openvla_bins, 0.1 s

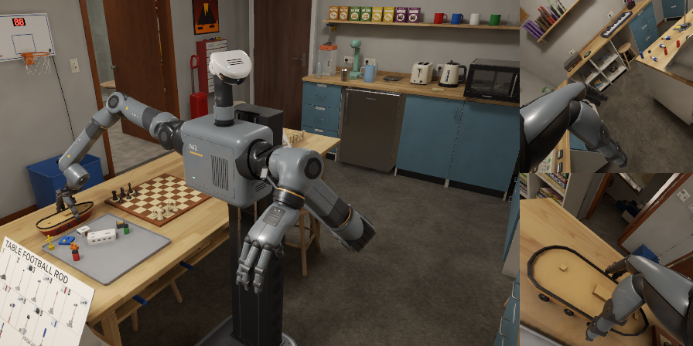R -829 171 1701, 2 92 40, -83 -21 52, 96, tips 17 -13 122, 29 106 124, 6 107 125, -13 40 63. L 7 192 808, 0 91 42, 62 -33 72, 96, tips 17 13 122, 29 -106 123, 6 -107 125, -18 -107 121. Base. Camera 914, 0 -91 -42

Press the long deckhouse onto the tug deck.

128 124 126 128 128 128 255 128 128 128 128 128 128 128 128 128 128 128 128 128 128 128 128 128 128 255 128 128 128 128 128 128 128 128 128 128 128 128 128 128 128
